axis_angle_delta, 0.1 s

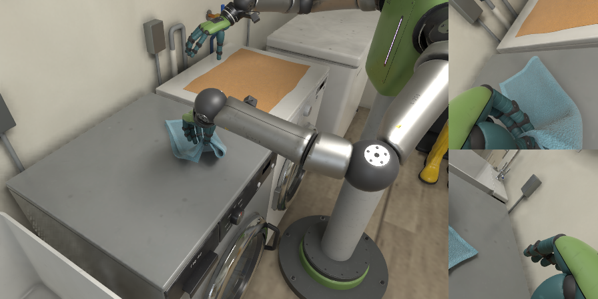R 643 -124 187, 28 18 -94, 73 60 33, 96, tips 15 -12 123, 21 106 124, 4 106 125, -13 107 122, -28 102 103. L 597 230 91, 2 -6 -100, -42 91 -7, 0, tips 16 -43 124, 22 -59 126, 5 -58 125, -13 -51 122, -28 -53 109. Camera 485 904 634, 6 -76 -65, -100 -9 1

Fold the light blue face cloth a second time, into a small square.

right position: 0.0 0.0 0.0; thumb: 0.0 0.0 0.0; index: 0.0 0.0 0.0; middle: 0.0 0.0 0.0; ring: 0.0 0.0 0.0
left position: 1.5 -3.1 1.6; rotation: 0.97 0.13 0.21 0.1; gripper: 0.0; thumb: 0.4 -3.6 -2.3; index: -0.2 2.4 -1.1; middle: 0.0 1.2 -0.5; ring: 0.0 0.0 0.0; little: 0.0 0.0 0.0
